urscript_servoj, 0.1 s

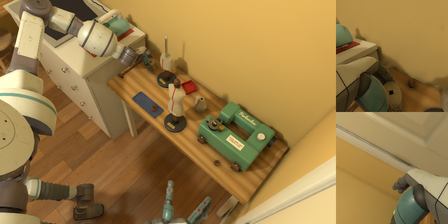R joints 27 17 -9 136 19 -31 95, 641 -81 1022, 50 86 12, 86 -50 1, 119, tips 21 -14 152, 30 130 154, 6 130 155. L joints 53 100 -57 110 -146 57 -33, 548 754 809, 44 1 -90, 4 -100 1, 51, tips 21 -21 153, 34 -93 155, 9 -92 154. Torso joints 394. Base. Camera 544 -291 1930, 6 52 -85, 99 -10 0
servoj([0.4630, 0.2948, -0.1574, 2.3677, 0.3335, -0.5473, 1.6535]) # right
rq_move(0) # right
set_thumb([0.021, -0.014, 0.152]) # right
set_index([0.030, 0.130, 0.154]) # right
set_middle([0.006, 0.130, 0.155]) # right
servoj([0.9305, 1.7492, -0.9948, 1.9240, -2.5490, 0.9903, -0.5788]) # left
rq_move(145) # left
set_thumb([0.021, -0.021, 0.153]) # left
set_index([0.034, -0.093, 0.155]) # left
set_middle([0.009, -0.092, 0.154]) # left
set_torso([0.394])
set_base([0.000, 0.000, 0.0000])

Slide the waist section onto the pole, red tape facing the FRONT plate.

servoj([0.9334, 1.7628, -0.9858, 1.9318, -2.5320, 0.9913, -0.5906]) # left
rq_move(178) # left
set_thumb([0.022, -0.037, 0.151]) # left
set_index([0.033, -0.083, 0.153]) # left
set_middle([0.009, -0.083, 0.152]) # left
set_base([0.000, 0.000, 0.0001])
